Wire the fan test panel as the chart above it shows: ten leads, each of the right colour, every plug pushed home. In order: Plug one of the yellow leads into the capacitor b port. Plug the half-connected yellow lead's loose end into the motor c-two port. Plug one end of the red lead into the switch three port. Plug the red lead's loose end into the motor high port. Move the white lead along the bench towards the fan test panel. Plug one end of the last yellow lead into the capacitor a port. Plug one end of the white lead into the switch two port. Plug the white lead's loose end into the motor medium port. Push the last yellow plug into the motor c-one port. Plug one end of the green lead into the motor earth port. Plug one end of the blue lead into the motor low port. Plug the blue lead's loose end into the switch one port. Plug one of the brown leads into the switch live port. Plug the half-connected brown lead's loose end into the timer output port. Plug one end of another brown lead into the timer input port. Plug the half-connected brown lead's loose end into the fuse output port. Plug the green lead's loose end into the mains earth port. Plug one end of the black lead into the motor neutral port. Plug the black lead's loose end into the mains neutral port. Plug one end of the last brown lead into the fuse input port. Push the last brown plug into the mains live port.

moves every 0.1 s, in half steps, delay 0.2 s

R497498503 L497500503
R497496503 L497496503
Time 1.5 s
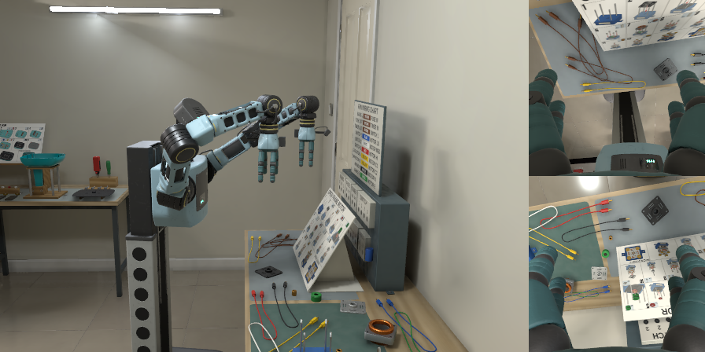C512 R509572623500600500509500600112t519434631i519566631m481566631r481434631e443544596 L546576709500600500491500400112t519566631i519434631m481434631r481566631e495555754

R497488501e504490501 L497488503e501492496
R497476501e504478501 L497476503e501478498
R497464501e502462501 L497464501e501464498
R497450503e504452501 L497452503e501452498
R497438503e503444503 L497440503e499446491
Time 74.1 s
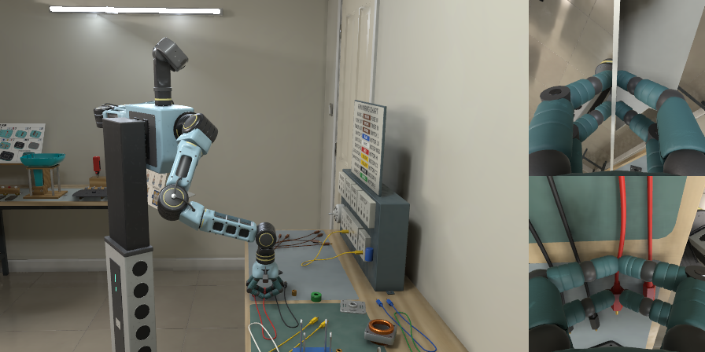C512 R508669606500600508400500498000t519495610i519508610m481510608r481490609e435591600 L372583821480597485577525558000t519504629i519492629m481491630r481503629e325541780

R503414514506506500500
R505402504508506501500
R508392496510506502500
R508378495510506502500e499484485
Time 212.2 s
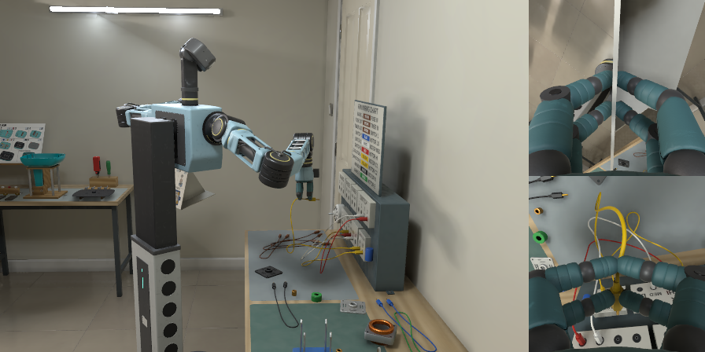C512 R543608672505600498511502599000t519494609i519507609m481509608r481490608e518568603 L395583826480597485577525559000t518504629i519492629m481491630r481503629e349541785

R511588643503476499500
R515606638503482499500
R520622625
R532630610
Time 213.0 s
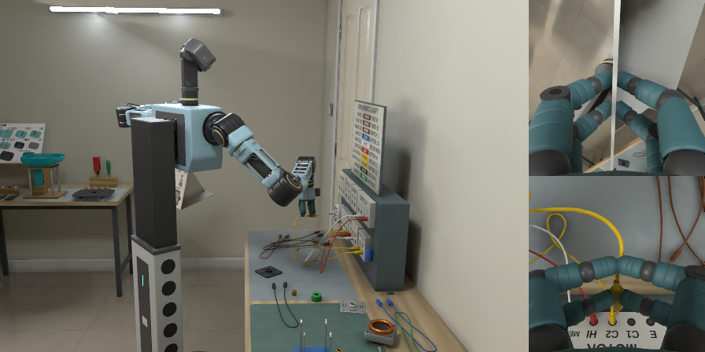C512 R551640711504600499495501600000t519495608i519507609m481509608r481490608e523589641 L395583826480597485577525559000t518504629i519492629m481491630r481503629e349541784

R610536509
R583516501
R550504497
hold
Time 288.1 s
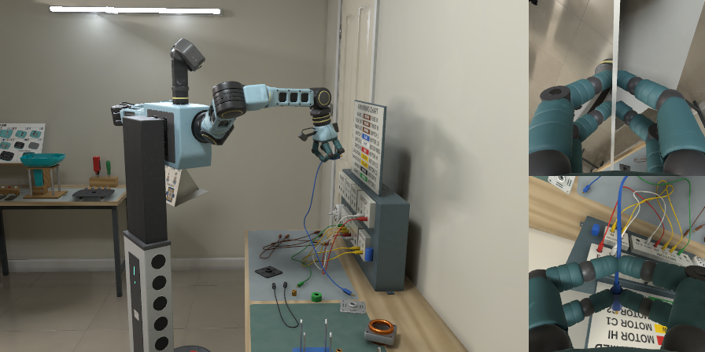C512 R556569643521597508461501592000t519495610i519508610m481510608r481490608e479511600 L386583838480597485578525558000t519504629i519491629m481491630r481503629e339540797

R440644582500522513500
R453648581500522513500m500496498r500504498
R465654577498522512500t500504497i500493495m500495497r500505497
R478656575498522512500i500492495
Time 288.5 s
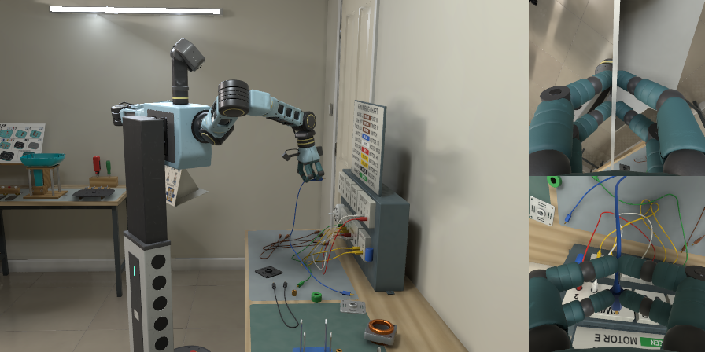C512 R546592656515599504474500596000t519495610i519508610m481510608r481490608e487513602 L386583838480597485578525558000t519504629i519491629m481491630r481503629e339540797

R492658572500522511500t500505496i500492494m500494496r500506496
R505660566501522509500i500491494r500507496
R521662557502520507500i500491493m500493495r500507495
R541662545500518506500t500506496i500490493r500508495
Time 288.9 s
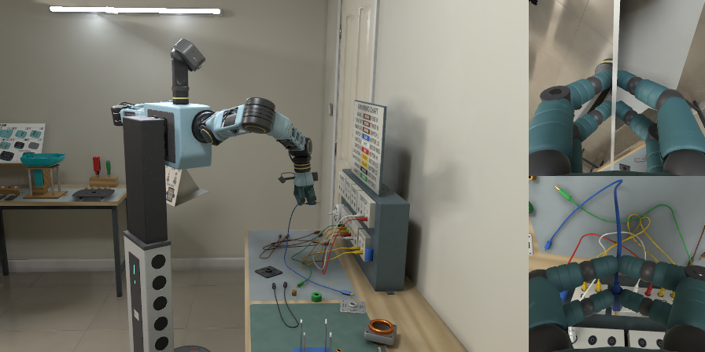C512 R544617667509600502485500599000t519495609i519507610m481509608r481490608e505530606 L386583838480597485578525558000t519504629i519491629m481491630r481503629e339540797

R571650533t500506495i500490492m500492494r500508494
R599632522499508502500i500489492
R621604513
R631574508e531590584
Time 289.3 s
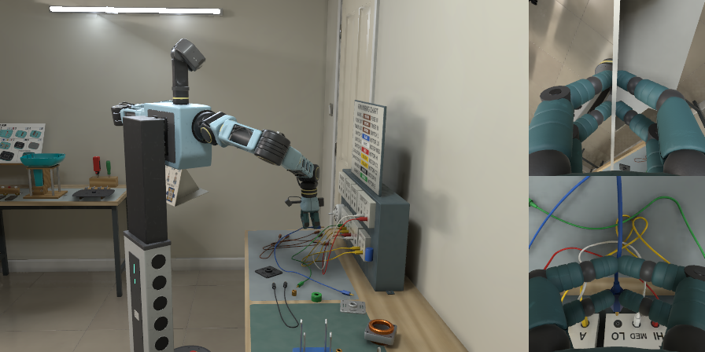C512 R553641674505600501493499600000t519495609i519507610m481509608r481490608e513555614 L386583838480597485578525558000t519504629i519491629m481491630r481503629e339540797

R618544505t500507495
R593520503
R558506500
hold
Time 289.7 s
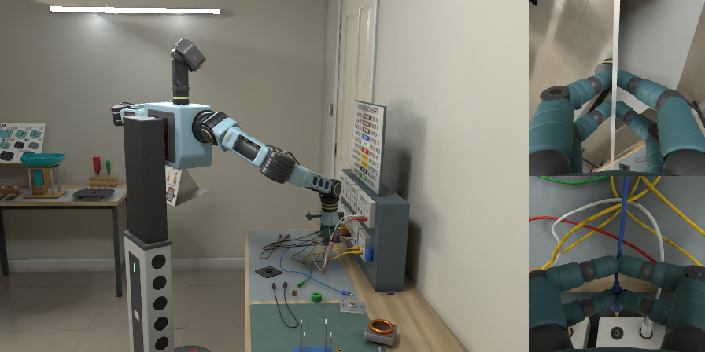C512 R572651676504600501494499600000t519495609i519507610m481509608r481490608e517567627 L386583838480597485578525558000t519504629i519491629m481491630r481503629e339540797

R512498496
hold
hold
hold
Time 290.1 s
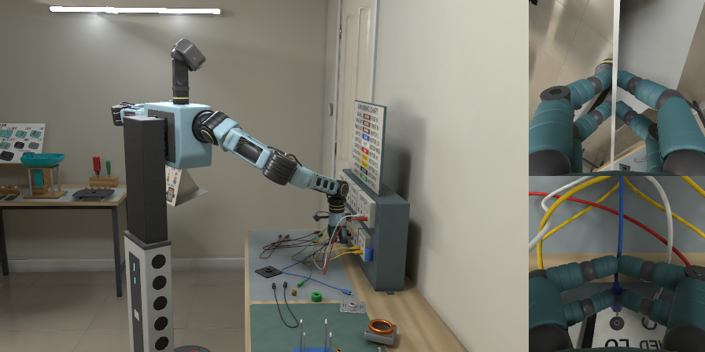C512 R576651676505600501494499600000t519495609i519507610m481509608r481490608e518568629 L386583838480597485578525558000t519504629i519491629m481491630r481503629e339540797

hold
R503498499500502500500
R504498500498504499500
R508498501
R511500500
R513500500
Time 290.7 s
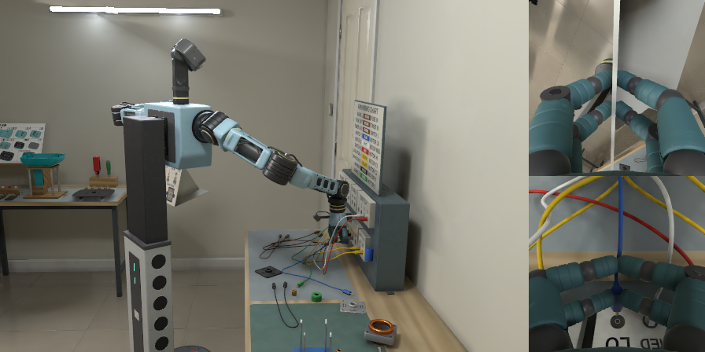C512 R576651676505600500495500600000t519495609i519507610m481509608r481490608e519568630 L386583838480597485578525558000t519504629i519491629m481491630r481503629e339540797

R513498499
R515498499
R515498499
R515500499
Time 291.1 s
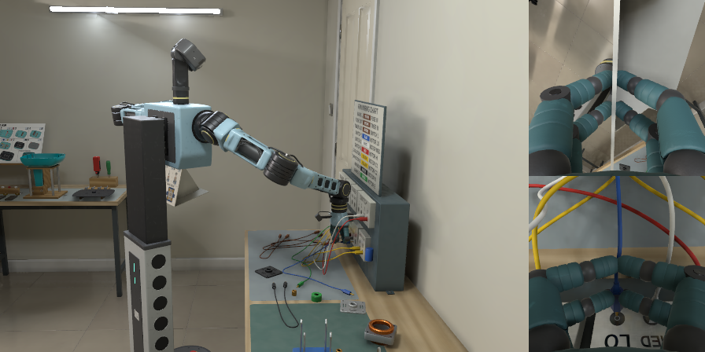C512 R578651676505600500496500600000t519495609i519507610m481509608r481490608e519569632 L386583838480597485578525558000t519504629i519491629m481491630r481503629e339540797

R513500499
R516498497
R518498498
R518500498
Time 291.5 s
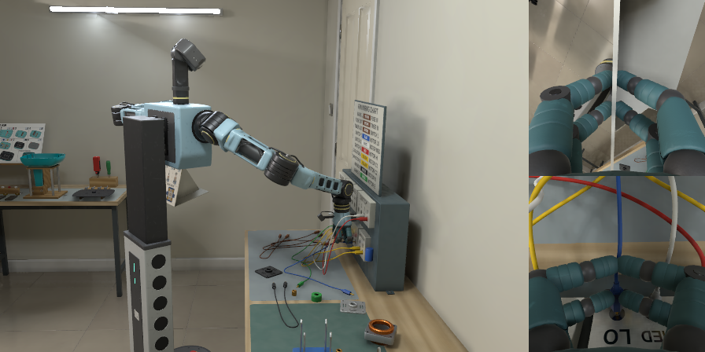C512 R581651676505600500496500600000t519495609i519507610m481509608r481490608e520570634 L386583838480597485578525558000t519504629i519491629m481491630r481503629e339540797

R517500500
R520500499
R522500499
R518500498
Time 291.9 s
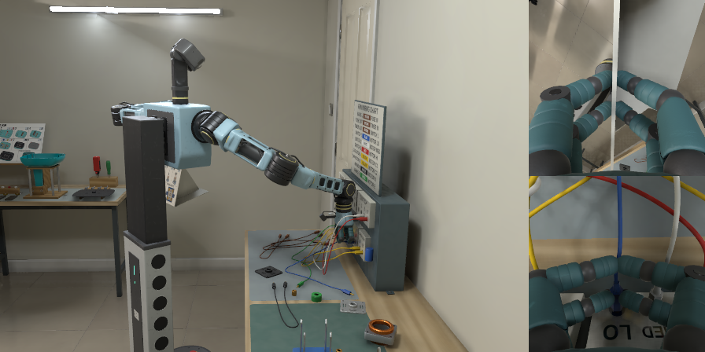C512 R582651676506600500496501600000t519495609i519507610m481509608r481490608e521570636 L386583838480597485578525558000t519504629i519491629m481491630r481503629e339540797

hold
hold
hold
R511500498
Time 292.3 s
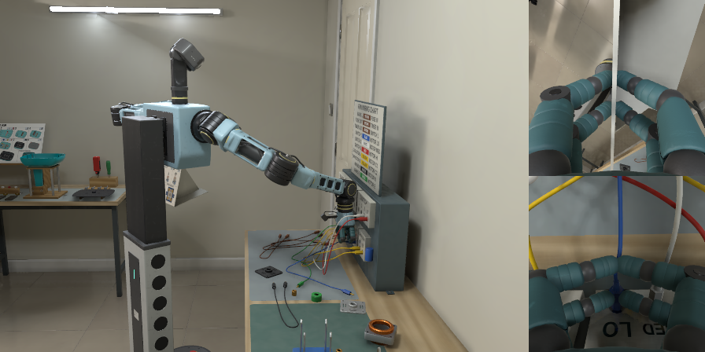C512 R583651676506600500496501600000t519495609i519507610m481509608r481490608e521571637 L385583838480597485578525558000t519504629i519491629m481491630r481503629e339540797

R503500497t500504496i500492493m500493495r500507495
R494500498t500498498i500499497m500499498r500501498
Rt500491499i500507499m500505500r500496500
R494496498t500490500i500509500m500507501r500494501
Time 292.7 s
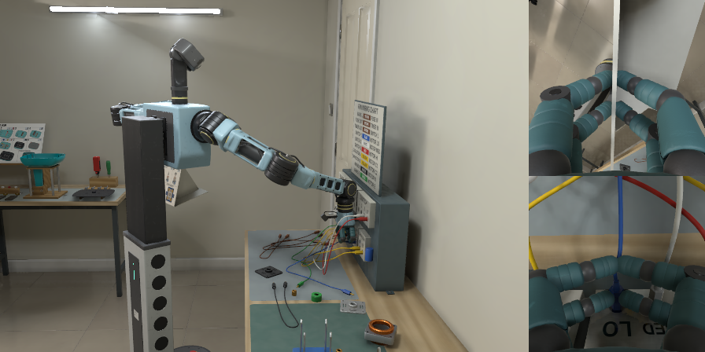C512 R583651676506600500496501600000t519495609i519507609m481509608r481490608e521570636 L385583838480597485578525558000t519504629i519491629m481491630r481503629e339540797

R494484498t500491501i500509501m500507501r500494501
R488468498t500496501m500504501r500495501
R462456494i500502500r500498500
R427454494t500494500i500506500m500506500r500494500
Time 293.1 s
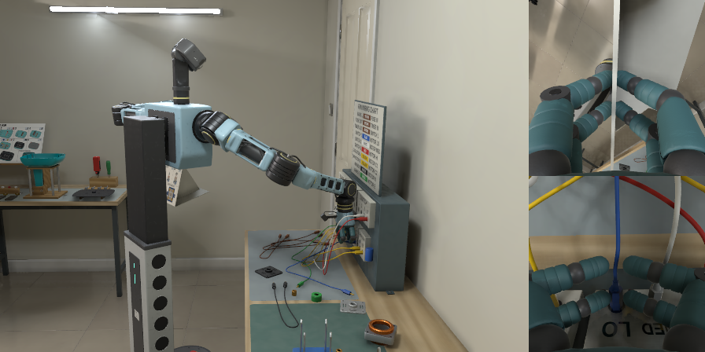C512 R583650676506600500496500600015t519484609i519515609m481516609r481485609e520569634 L386583838480597485578525558000t519504629i519491629m481491630r481503629e339540797

R388462490t500493500i500508500m500507500r500493500
R361472484502502501500i500507500
R349484463502510501500t500497500m500504500
R354492439501522503500
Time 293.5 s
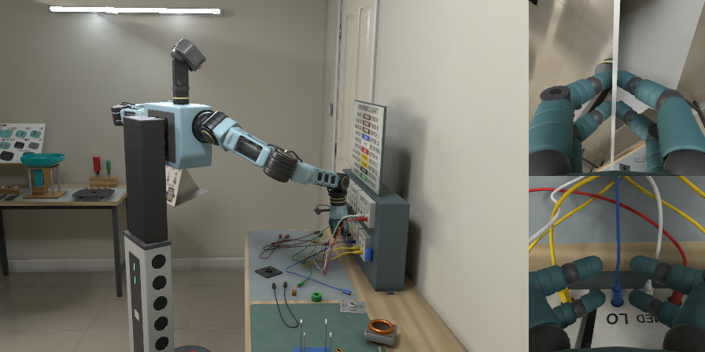C512 R572643676507600500496501600027t519478609i519521609m481521609r481479609e517562622 L386583838480597485578525558000t519504629i519491629m481491630r481503629e339540797

R380498410501534503500
R410502387501544503500
R442506370501550503500
R465508359501554503500
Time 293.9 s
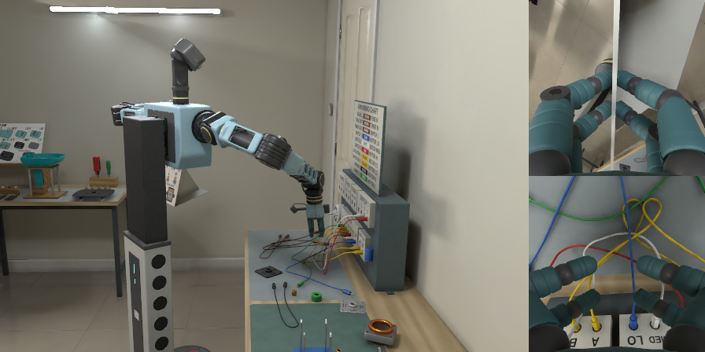C512 R551642666508600499508500600031t519476609i519524609m481524609r481476609e510546610 L386583838480597485578525558000t519504629i519491629m481491630r481503629e339540797

R483510355499556502500e471426481
R498514356500556500500e467454479
R514522358500556500500e471480481
R531534364498554499500
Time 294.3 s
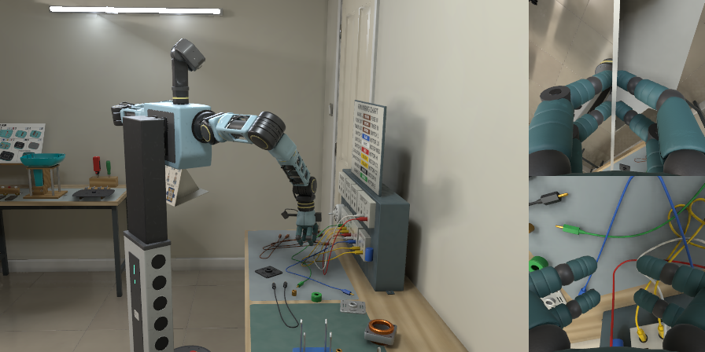C512 R545643645507600497536500593031t519476609i519524609m481524609r481476609e506532606 L386583838480597485578525558000t519504629i519491629m481491630r481503629e339540797

R561554393498544499500
R591572427498530499500
R608582461
R610582485
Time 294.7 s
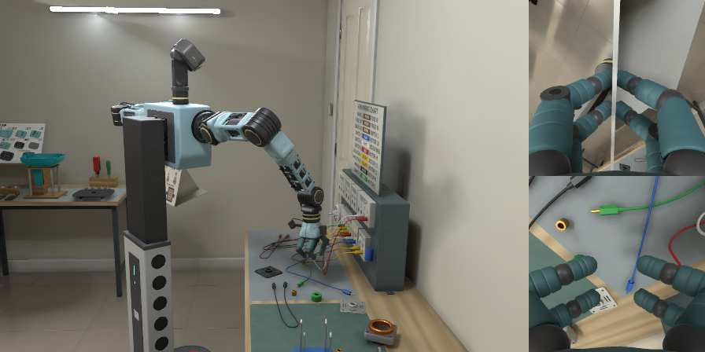C512 R551649625506600496561500579031t519476609i519524609m481524609r481476609e506537606 L386583838480597485578525558000t519504629i519491629m481491630r481503629e339540797

R590568499499502497500
R567552504
R539532504
hold
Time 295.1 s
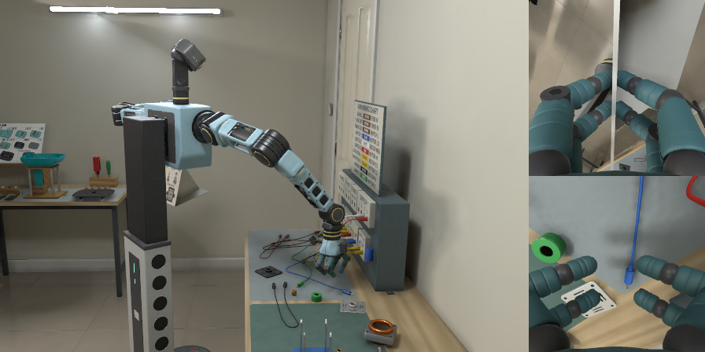C512 R568661622505600495565500576031t519476609i519524609m481524609r481476609e512554613 L386583838480597485578525558000t519504629i519491629m481491630r481503629e339540797

hold
hold
hold
hold
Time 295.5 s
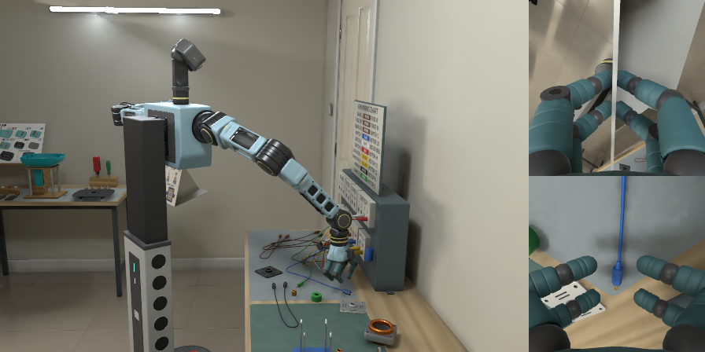C512 R571664622506600495565500576031t519476609i519524609m481524609r481476609e513557615 L386583838480597485578525558000t519504629i519491629m481491630r481503629e339540797

hold
R501508498500504500500t500505500i500495500m500495500r500505500
R503518499500510500500
R505530498500514500500t500505500i500495500m500495500r500505500
R504538500500514500500t500505500i500495500m500495500r500505500
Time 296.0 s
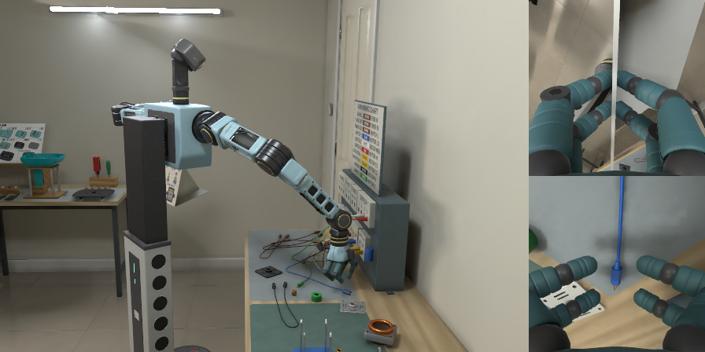C512 R571665622506600495565500576027t519479609i519522609m481522609r481478609e513558616 L386583838480597485578525558000t519504629i519491629m481491630r481503629e339540797

R503540499500510500500t500501499i500498499m500498499r500502499
R501538498500506500500t500503498i500495497m500495497r500505497
R501530498t500501499i500498499m500498499r500502499
R499522497t500504499i500495498m500495498r500505498
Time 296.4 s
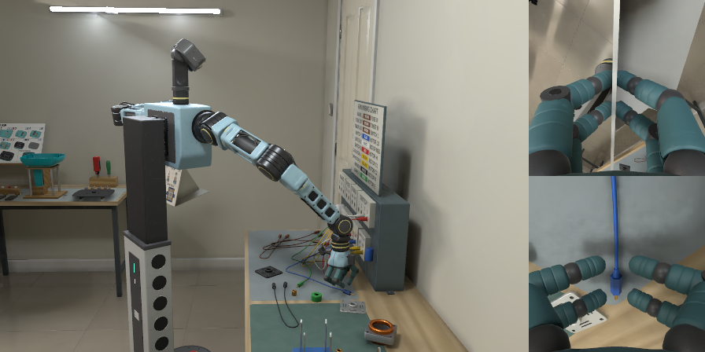C512 R572671622505600494570500571018t519483609i519517609m481517609r481483609e514564620 L386583838480597485578525558000t519504629i519491629m481491630r481503629e339540797

R499514497t500505497i500493496m500493496r500507496
Rt500500501i500500501m500500501r500500501
Rt500501500i500498500m500498500r500502500
Rt500502503i500498504m500498504r500502504
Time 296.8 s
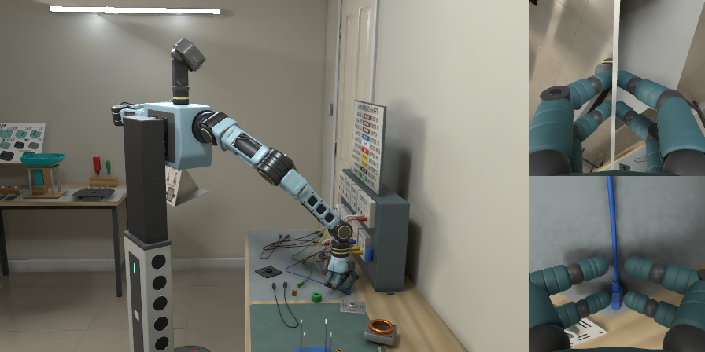C512 R572674622505600494571500571008t519488606i519511606m481512606r481489606e514567622 L386583838480597485578525558000t519504629i519491629m481491630r481503629e339540797

Ri500497502
Rt500504501i500497502m500499502r500498502
Rt500505501i500496501m500502501
Rt500505500i500495500m500502500
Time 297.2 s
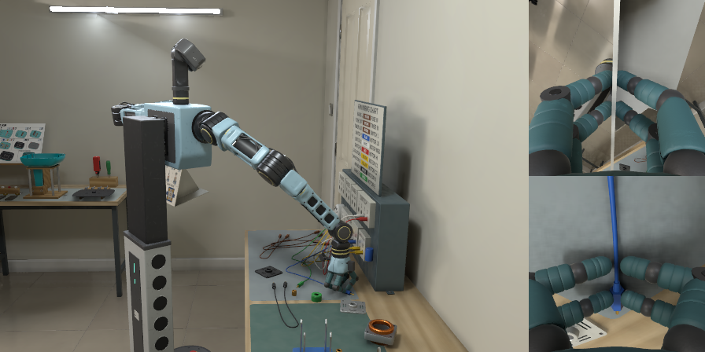C512 R572674622506600494571500571004t519489609i519510609m481511609r481489609e514567622 L386583838480597485578525558000t519504629i519491629m481491630r481503629e339540797

Rt500505500i500495500m500502500
Rt500505500i500495500
Rt500504500i500497500
Rt500503497i500495496m500495497r500504497
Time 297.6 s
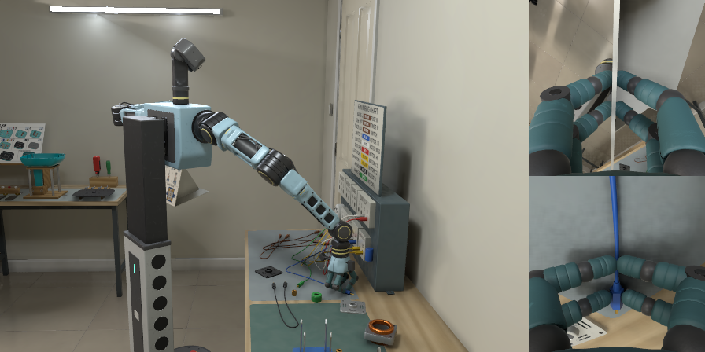C512 R572674622505600494571500571000t519494610i519507610m481513609r481487609e514567622 L386583838480597485578525558000t519504629i519491629m481491630r481503629e339540797

Rt500505495i500491493m500491495r500509495
Rt500507493i500488490m500489493r500511493
Rt500506495i500490493m500493496r500507496
R498502499t500506495m500493495r500508495
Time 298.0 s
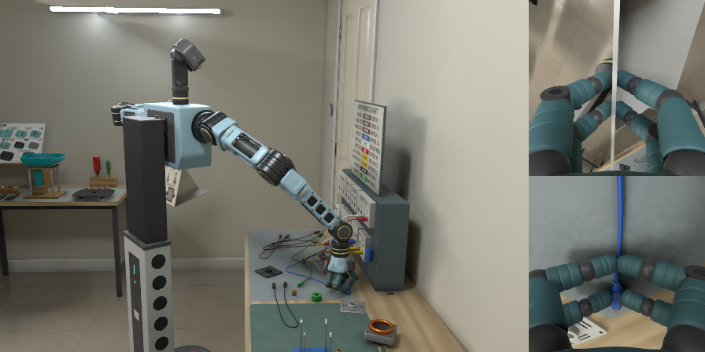C512 R572674622505600494571500571000t519494609i519507609m481509608r481490607e514567622 L386583838480597485578525558000t519504629i519491629m481491630r481503629e339540797

Rt500507495i500489492m500492495
hold
Lm500538469r501466473
hold
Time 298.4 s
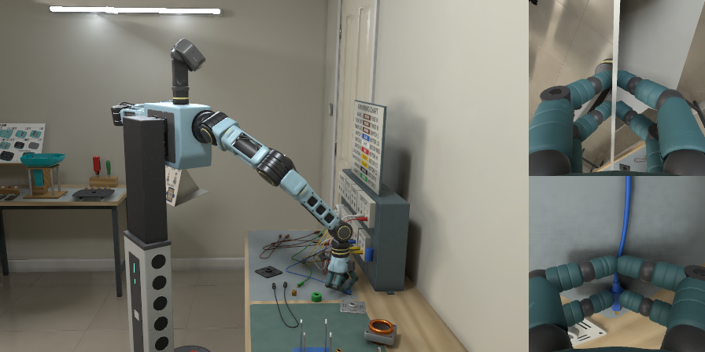C512 R572674622505600494571500571000t519494609i519507609m481509608r481490608e514567622 L386583838480597485578525558000t519504629i519491629m481491630r481503629e339540797

R498494499
R498482499
R493458497500496500500
R479428492500490500500
R457404488502478501500
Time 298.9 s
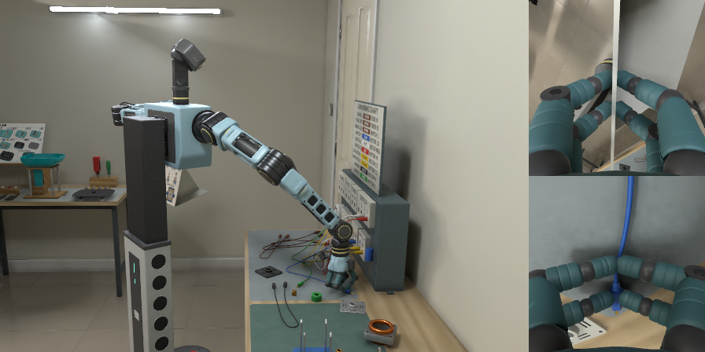C512 R572672622506600494571500571000t519495609i519507609m481509608r481490608e514565620 L386583838480597485578525558000t519504629i519491629m481491630r481503629e339540797

R432384488502466501500
R414374491501458503500
R401368497501454503500
R400368512502454505500
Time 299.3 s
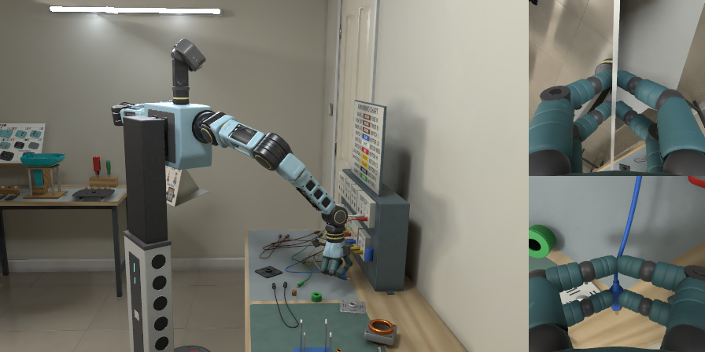C512 R564656621507600495559500581000t519495609i519507609m481509608r481490608e509546609 L386583838480597485578525558000t519504629i519491629m481491630r481503629e339540797

R400368527502454505500e429366472
R413374551502454505500
R429382576502452505500
R450396601502454505500
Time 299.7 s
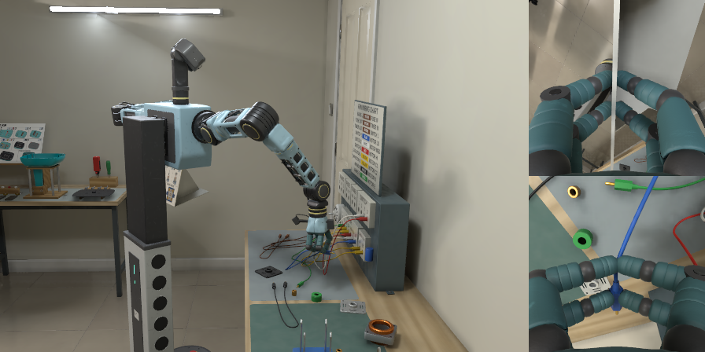C512 R549635624507600497537500593000t519495609i519507609m481509608r481490608e499523603 L386583838480597485578525558000t519504629i519491629m481491630r481503629e339540797

R472408620502454505500
R497418629501456503500
R524424631501458503500
R560444614501464503500
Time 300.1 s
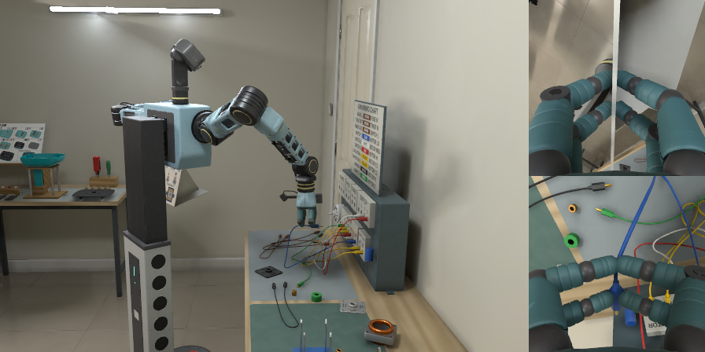C512 R543619642506600499513500599000t519495609i519507609m481509608r481490608e495517603 L386583838480597485578525558000t519504629i519491629m481491630r481503629e339540797

R602474587501474503500
R630504557502484501500
R644526532
R630530517
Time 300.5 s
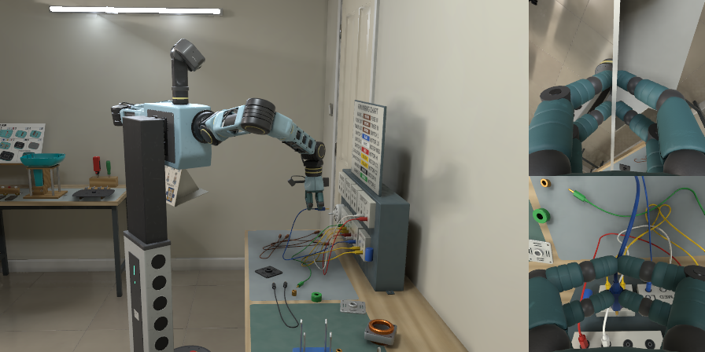C512 R556613657505600499496501600000t519495609i519507609m481509608r481490608e505530606 L386583838480597485578525558000t519504629i519491629m481491630r481503629e339540797

R604524507
R570512502
R536504501
R515500499
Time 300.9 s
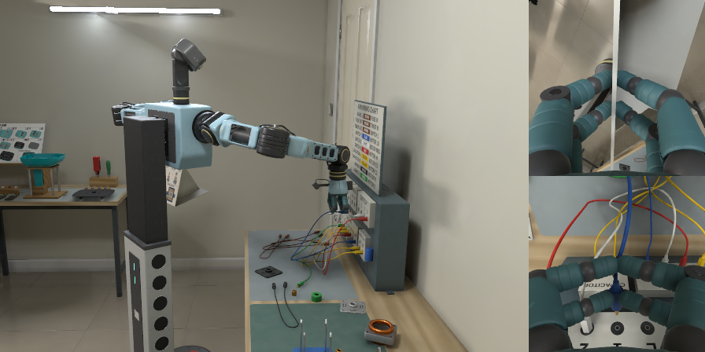C512 R575617659504600501495500600000t519495609i519507609m481509608r481490608e513547613 L386583838480597485578525558000t519504629i519491629m481491630r481503629e339540797

hold
hold
hold
hold
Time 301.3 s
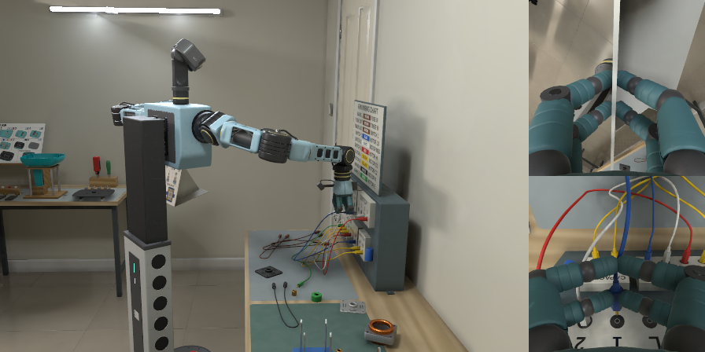C512 R577617660505600500495500600000t519495609i519507609m481509608r481490608e514549614 L386583838480597485578525558000t519504629i519491629m481491630r481503629e339540797

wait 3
R501500498
R504500500
R508500501499500502500
R511500500
R511500498
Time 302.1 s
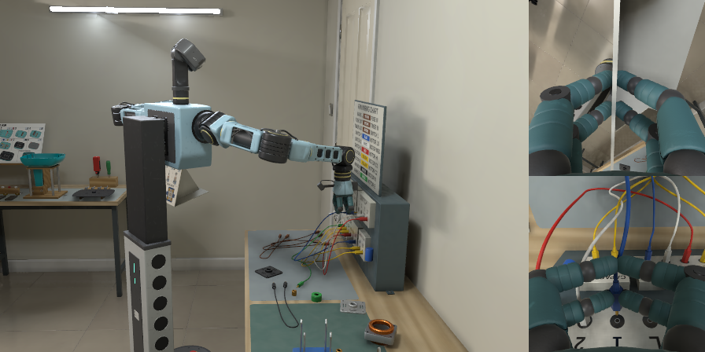C512 R577617660506600500495500600000t519495609i519507609m481509608r481490608e514549614 L386583838480597485578525558000t519504629i519491629m481491630r481503629e339540797

R513500499
R513500499
R515500499
R513500500
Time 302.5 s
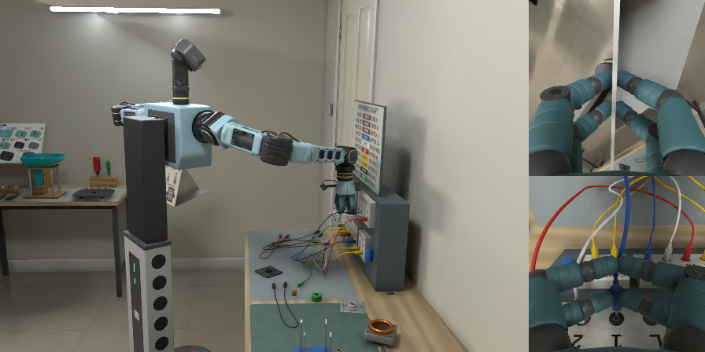C512 R580617660505600500495500600000t519495609i519507609m481509608r481490608e515551616 L386583838480597485578525558000t519504629i519491629m481491630r481503629e339540797

R515498499
R515498499
R515500499
R517500500
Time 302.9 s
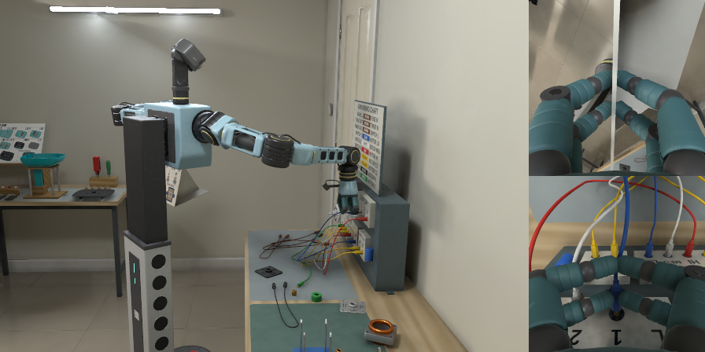C512 R582617660504600500495500600000t519495609i519507609m481509608r481490608e516553618 L386583838480597485578525558000t519504629i519491629m481491630r481503629e339540797

R517500500
R520500499
R520500499
R518502498
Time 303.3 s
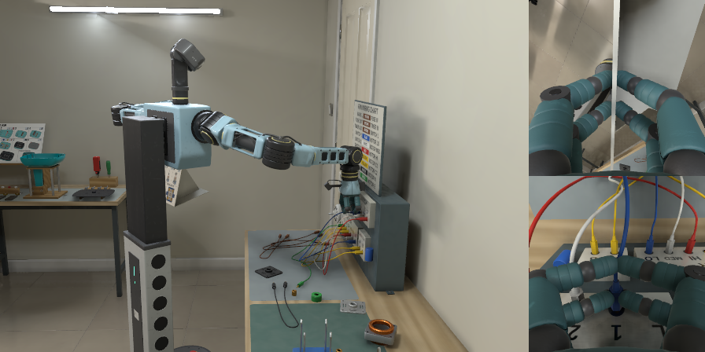C512 R583617660505600500495501600000t519495609i519507609m481509608r481490608e517555620 L386583838480597485578525558000t519504629i519491629m481491630r481503629e339540797

hold
hold
hold
hold
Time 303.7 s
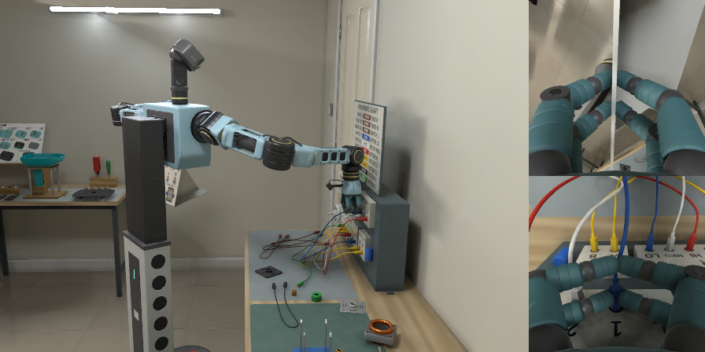C512 R584617660505600500495501600000t519495609i519507609m481509608r481490608e518555620 L385583838480597485578525558000t519504629i519491629m481491630r481503629e339540797

R503500499t500505496i500491493m500494495r500507495
R494500498t500499498i500498496m500499498r500502498
R493500497t500492499i500506499m500505500r500496500
R494498498t500490500i500509500m500507501r500494501
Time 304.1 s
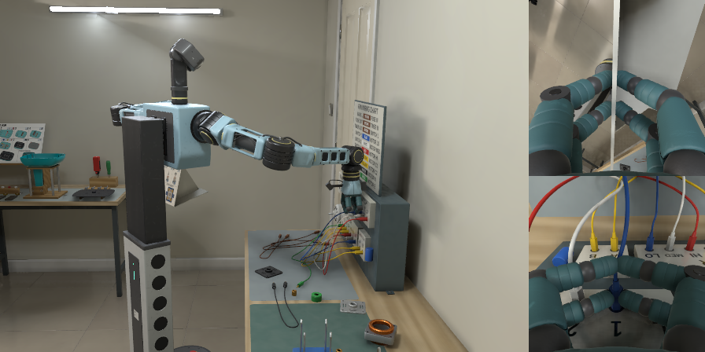C512 R584617660505600500495501600000t519495609i519507609m481509608r481490608e518555620 L385583838480597485578525558000t519504629i519491629m481491630r481503629e339540797

R494484498t500491501i500509501m500508502
R488468498t500495501m500505502
R459456495m500502501
R426454494t500494500i500506500m500506500r500494500
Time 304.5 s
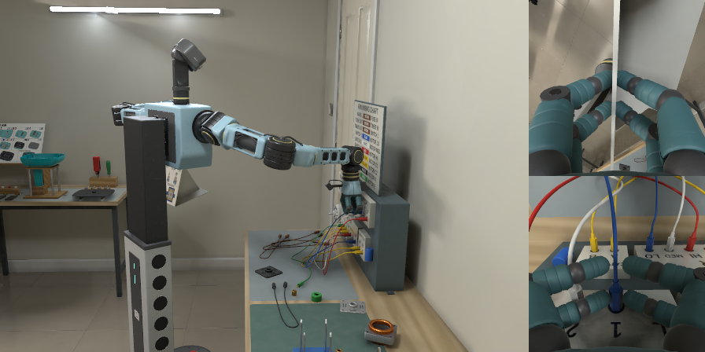C512 R584616660505600500495501600014t519484609i519515609m481516609r481485609e517553619 L386583838480597485578525558000t519504629i519491629m481491630r481503629e339540797

R386462492t500493500i500508500m500507500r500492500
R355474493
R337492503501498503500e434380448
R333508519e444402466
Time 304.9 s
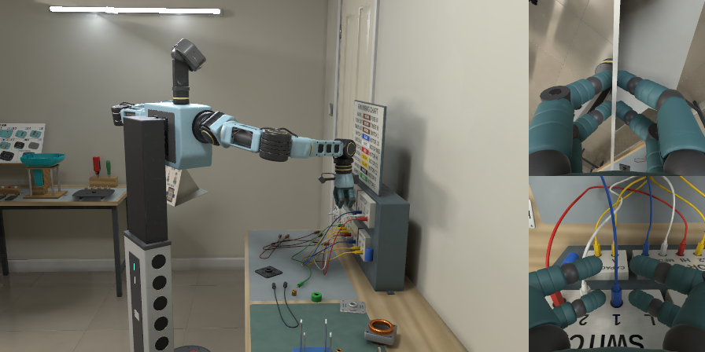C512 R573609660506600499495501600027t519478609i519521609m481521609r481479609e510540609 L386583838480597485578525558000t519504629i519491629m481491630r481503629e339540797

R347532545503496503500
R365554569501492503500
R391568585502490501500
R417572591503490499500
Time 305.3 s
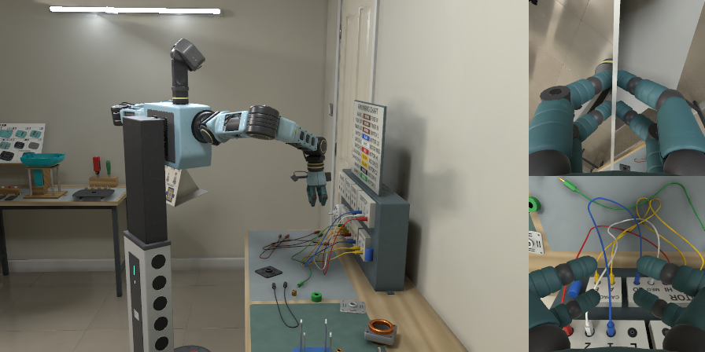C512 R548611664507600499494501600031t519477609i519524609m481523609r481476609e504529606 L386583838480597485578525558000t519504629i519491629m481491630r481503629e339540797

R441562578503492499500
R458546561503494499500
R473526537
hold
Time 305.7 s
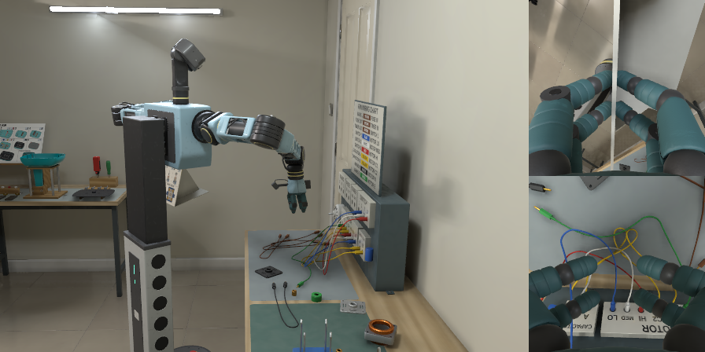C512 R535622677507600500488501599031t519477609i519524609m481524609r481476609e510542609 L386583838480597485578525558000t519504629i519491629m481491630r481503629e339540797

hold
R498502499
hold
hold
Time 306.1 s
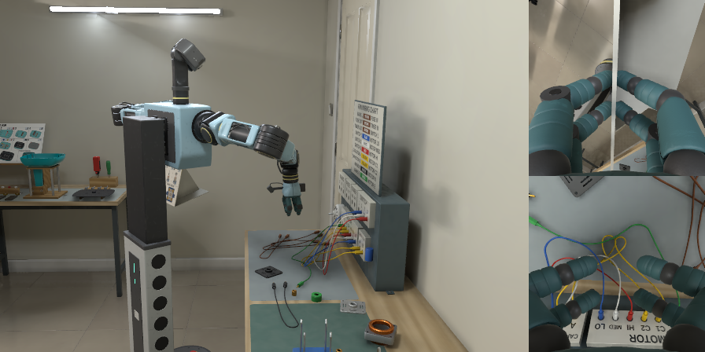C512 R533624681508600501487500599031t519477609i519524609m481524609r481476609e511545610 L386583838480597485578525558000t519504629i519491629m481491630r481503629e339540797

B502503500
B508511501
B518522501
B526533501
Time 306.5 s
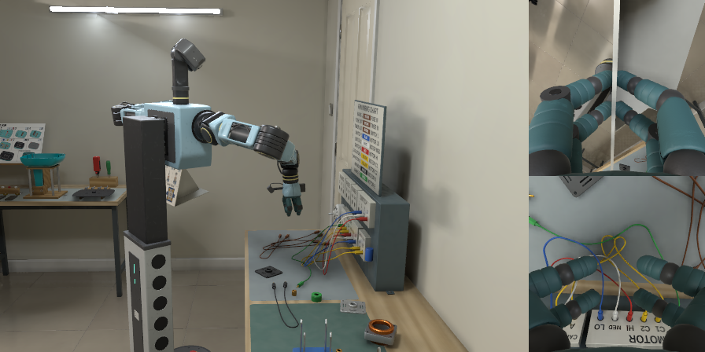C512 R533625682508600501487500599031t519477609i519524609m481524609r481476609e511545613 L386583838480597485578525558000t519504629i519491629m481491630r481503629e339540799

B533541502
B537546502
B539548502
B537547502
